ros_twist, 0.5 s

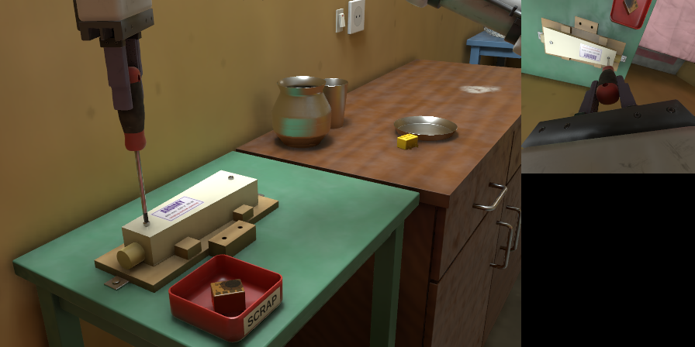R 751 328 1011, 0 0 -100, -47 88 0, 31. Base. Camera 243 770 1179, 54 -75 -39, -82 -57 -3

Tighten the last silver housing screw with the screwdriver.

twist: {linear: {x: -0.007, y: -0.007, z: 0.000}, angular: {x: -0.01, y: 0.00, z: -2.17}}
gripper: {position: 0.021}
cmd_vel: {linear: {x: 0.000, y: 0.000}, angular: {z: 0.000}}
